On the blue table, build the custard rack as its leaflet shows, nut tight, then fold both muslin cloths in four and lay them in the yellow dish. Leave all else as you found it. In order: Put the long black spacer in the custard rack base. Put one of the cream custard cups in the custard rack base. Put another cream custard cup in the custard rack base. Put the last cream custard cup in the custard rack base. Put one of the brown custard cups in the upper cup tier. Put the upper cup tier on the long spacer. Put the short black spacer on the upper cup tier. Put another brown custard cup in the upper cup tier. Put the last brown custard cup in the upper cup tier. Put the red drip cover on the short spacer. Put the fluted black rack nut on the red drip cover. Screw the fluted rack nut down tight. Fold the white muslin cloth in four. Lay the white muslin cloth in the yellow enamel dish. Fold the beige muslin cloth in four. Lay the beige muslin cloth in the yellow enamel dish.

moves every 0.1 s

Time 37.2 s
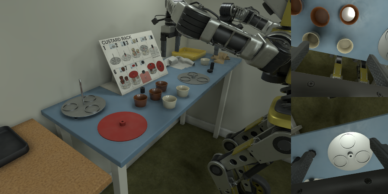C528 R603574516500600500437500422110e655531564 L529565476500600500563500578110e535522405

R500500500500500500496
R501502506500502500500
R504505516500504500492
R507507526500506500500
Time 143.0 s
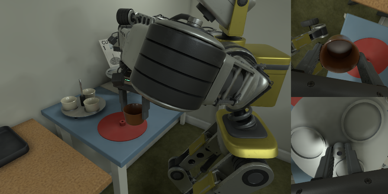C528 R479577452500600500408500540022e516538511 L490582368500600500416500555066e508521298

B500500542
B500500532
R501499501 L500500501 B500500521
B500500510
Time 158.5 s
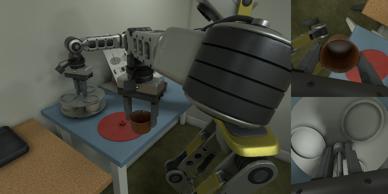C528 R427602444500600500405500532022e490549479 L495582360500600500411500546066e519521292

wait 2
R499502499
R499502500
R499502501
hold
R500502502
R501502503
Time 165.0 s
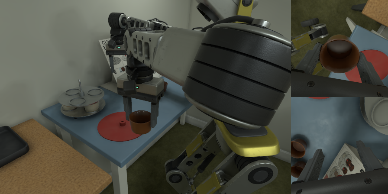C528 R471581458499600500400499500063e513543514 L495582360500600500411500546066e519521292

R524511524500495499500
R524510524500494499500
R524510524500494500500
R524511524500495500503
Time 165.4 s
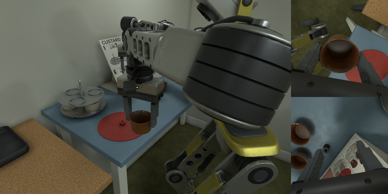C528 R483586470499600500400499490063e526546524 L495582360500600500411500546066e519521292

R524511524500495499500
R524511524500495499500
R523513523500495500500
R521516520500495500500
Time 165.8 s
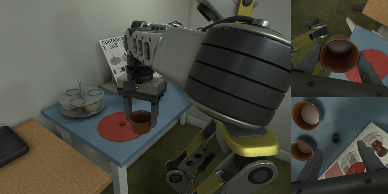C528 R492591479500600500401500483066e542548530 L495582360500600500411500546066e519521292

R513520513
R506524506
R502521501
R500514500
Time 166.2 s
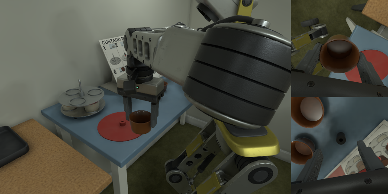C528 R496601483500600500402500481066e549549532 L495582360500600500411500546066e519521292

R499507500
R500502500500499500500
hold
hold
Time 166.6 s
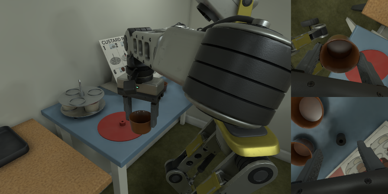C528 R496602483500600500402500480066e549550532 L495582360500600500411500546066e519521292

R499502500
R498505500500501500500
R499508501
R499509501
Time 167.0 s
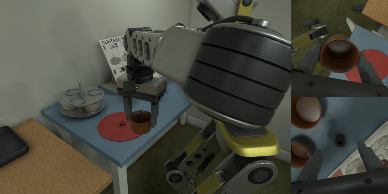C528 R496604483500600500402500481066e549550532 L495582360500600500411500546066e519521292

R499510501
R499510500
R499510500
R499510500
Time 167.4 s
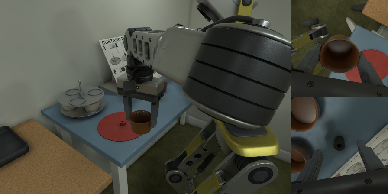C528 R495609483500600500402500481066e548551532 L495582360500600500411500546066e519521292

R500510500
R500509500
R500509500
R500510500
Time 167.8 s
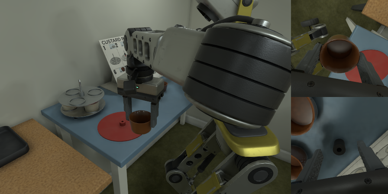C528 R495613483500600500402500481066e548552532 L495582360500600500411500546066e519521292

R500509500
R500508500
R500506500
R500504500
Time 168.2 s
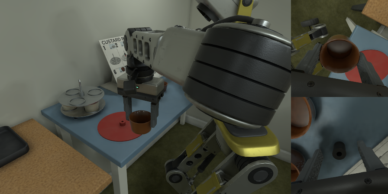C528 R495616483500600500402500481066e548552532 L495582360500600500411500546066e519521292

hold
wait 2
R500500500500500500493
hold
R500500500500500500493
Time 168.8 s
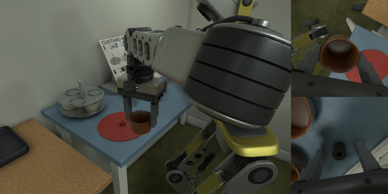C528 R495617483500600500402500481059e548552532 L495582360500600500411500546066e519521292

R500500500500500500493
hold
R500500500500500500493
hold
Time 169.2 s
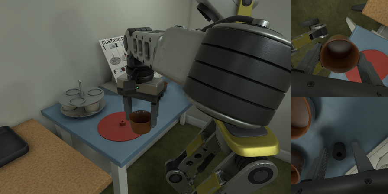C528 R495617483500600500402500481045e548552532 L495582360500600500411500546066e519521292

R500500500500500500493
hold
R500500500500500500493
hold
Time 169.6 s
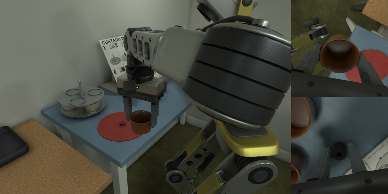C528 R495617483500600500402500481031e548552532 L495582360500600500411500546066e519521292

R500500500500500500493
hold
R500500500500500500493
hold
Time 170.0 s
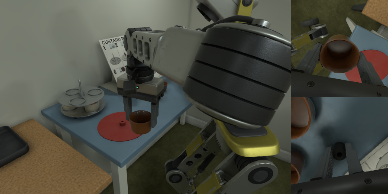C528 R495617483500600500402500481023e548552532 L495582360500600500411500546066e519521292

hold
hold
R500500500500500500493
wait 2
R500490500
R500479501
R500470501
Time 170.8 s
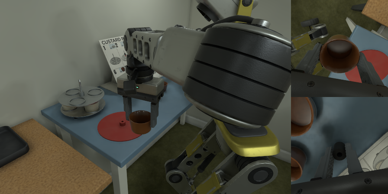C528 R495612483500600500402500481023e548552532 L495582360500600500411500546066e519521292

R500465500
R499463498
R496464496e491492498 Le500500500
R489468491500502500500e481492495
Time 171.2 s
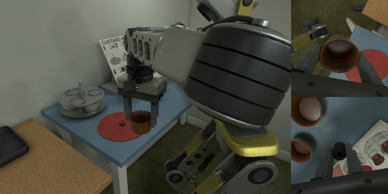C528 R494596482500600500402500481023e547549531 L495582360500600500411500546066e519521292

R483472485500503500500e472493492
R478479480500503500500
R475484477500503500500
R474486476500504500500
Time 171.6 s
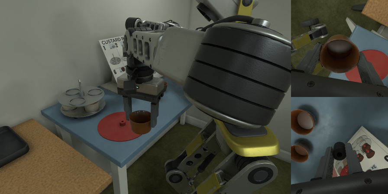C528 R485586474500600500401500486023e532546527 L495582360500600500411500546066e519521292

R474486476500504500500
R474486476500503500500
R474487476500503501500
R474487477500504501500
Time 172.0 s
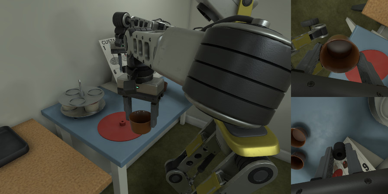C528 R473580464500600500400500491023e517543518 L495582360500600500411500546066e519521292

R474486477500504500500e475489477
R473487477500503500500e478483476
R472488478500503501500e480482475
R469490482500503501500
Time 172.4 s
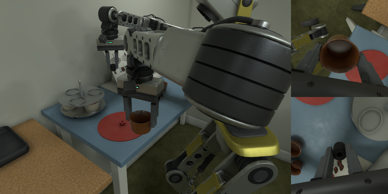C528 R461574454500600500400500497023e506537507 L495582360500600500411500546066e519521292

R466493485
R465496488
R464497490
R463498492
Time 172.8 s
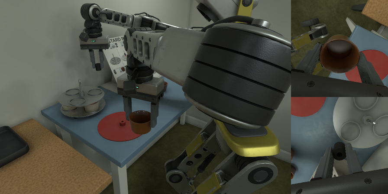C528 R446572448501600500400501498023e498535494 L495582360500600500411500546066e519521292

R464499492
R467499493
R471498494
R478499496
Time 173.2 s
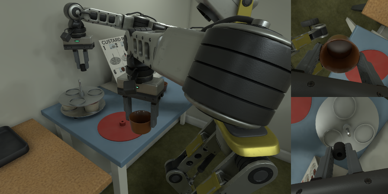C528 R431571445501600500400501498023e492533479 L495582360500600500411500546066e519521292

R485500497
R492500499
hold
hold
